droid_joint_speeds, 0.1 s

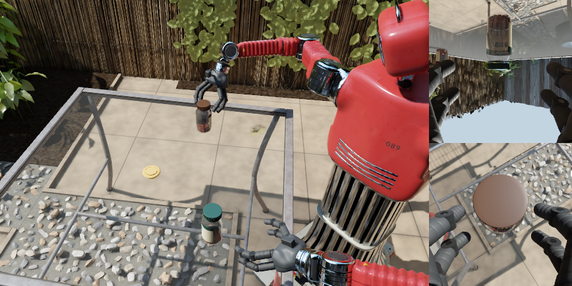R joints 113 137 -103 110 -76 64 -135, 246 -643 812, 56 14 -82, 24 -97 0, 77, tips 18 -47 146, 18 46 146, -18 46 146, -18 -46 146. L joints 97 41 -104 102 -39 22 27, 553 -16 857, 13 -89 -45, 99 14 0, 103, tips 19 60 146, 18 -60 146, -18 -60 146, -18 60 146. Torso joints 304. Camera 978 339 1674, -46 -59 -66, -79 61 1

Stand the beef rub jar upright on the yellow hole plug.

[0.17, -0.16, -0.41, -0.06, -0.22, -0.26, 0.09, 0.46, 0.000, -0.097, 0.001, 0.000, 0.200, 0.030, 0.000, 0.198, 0.020, 0.000, -0.198, 0.020, -0.08, -0.01, 0.02, -0.04, 0.01, 0.01, -0.05, 0.18, 0.000, 0.000, 0.000, 0.000, 0.000, 0.000, 0.000, 0.000, 0.000, 0.000, 0.000, 0.000, 0.019]
